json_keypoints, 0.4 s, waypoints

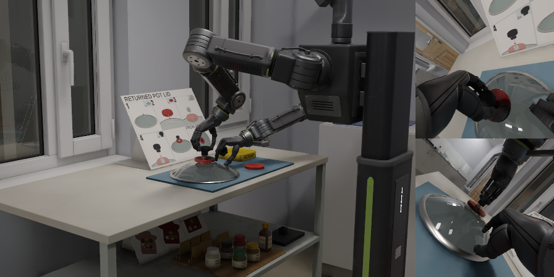R 475 46 43, 25 47 -85, 40 75 53, 18, tips 13 18 104, 13 61 106, 5 36 63, -8 34 56, -18 33 50. L 478 139 106, -1 -2 -100, -73 -68 2, 34, tips 12 -18 104, 18 -64 105, 3 -65 105, -10 -60 103, -23 -61 92. Base. Camera -732 1701 494, 60 -78 -18, -79 -61 0
{"right": {"points": [445.3, -10.3, 144.6, 467.3, 31.6, 32.8, 482.2, 59.8, 52.6], "thumb": [12.5, 18.3, 104.4], "index": [12.9, 60.6, 105.5], "middle": [4.9, 36.4, 62.9], "ring": [-8.5, 34.1, 55.7], "little": [-17.8, 32.8, 50.0]}, "left": {"points": [479.3, 141.1, 226.3, 457.7, 120.2, 107.0, 497.5, 157.1, 105.6], "thumb": [11.9, -17.5, 104.1], "index": [17.8, -63.8, 105.0], "middle": [2.7, -65.0, 104.9], "ring": [-10.4, -59.8, 102.6], "little": [-22.7, -61.1, 91.7]}, "base": [0.0, 0.0, 0.000]}

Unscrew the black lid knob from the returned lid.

{"right": {"points": [445.6, -10.0, 142.1, 467.2, 31.0, 29.5, 483.3, 61.5, 51.1], "thumb": [13.6, 14.9, 105.1], "index": [12.4, 60.6, 105.3], "middle": [4.8, 36.4, 63.0], "ring": [-8.5, 34.1, 55.9], "little": [-17.6, 32.7, 50.3]}, "left": {"points": [479.2, 140.9, 229.3, 479.3, 121.6, 109.3, 478.3, 160.9, 109.4], "thumb": [14.0, -34.4, 100.2], "index": [17.0, -54.4, 103.3], "middle": [3.1, -60.0, 103.8], "little": [-22.7, -61.3, 91.7]}, "base": [-0.1, 0.1, 0.000]}
